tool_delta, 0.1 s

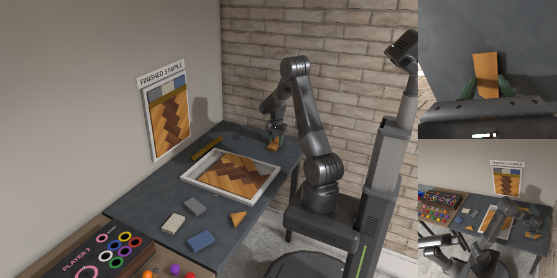R 332 919 1565, 0 100 0, -82 0 57, 49. Base. Camera 946, -2 49 87, 100 5 0

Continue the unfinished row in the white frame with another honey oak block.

R500500494500500500495 B500500500
